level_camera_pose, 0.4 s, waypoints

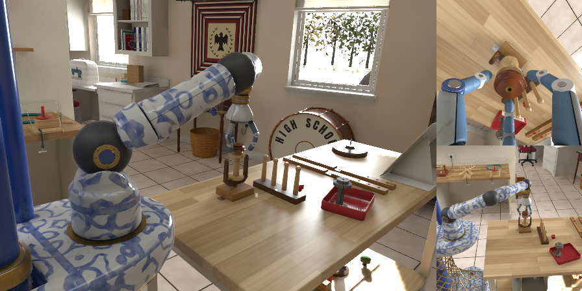R 82 333 1118, 1 100 0, 61 -1 79, 69, tips 0 -42 147, 37 22 147, -37 21 147. Base. Camera 518, 1 29 96, 100 -4 0
R521583530501600500561499579069t500500500i500500500m500500500 B500500500

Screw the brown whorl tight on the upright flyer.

R521583530500600501527499596069t500501500
